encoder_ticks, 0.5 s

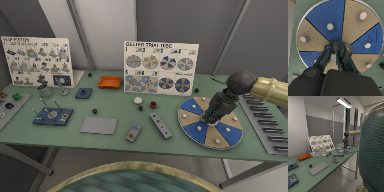R joints 97 58 80 128 -84 -79 -42, 562 -179 56, -5 12 -99, 93 36 0, 16. Torso joints 601. Base. Head 17 47. Camera 127 22 599, 66 20 -73, 29 -96 0
3156,2708,2956,3508,1088,1152,1568,16,601,0,0,2048,2237,2580

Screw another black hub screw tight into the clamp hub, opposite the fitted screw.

3153,2691,2960,3497,1116,1072,914,16,600,0,0,2048,2237,2579
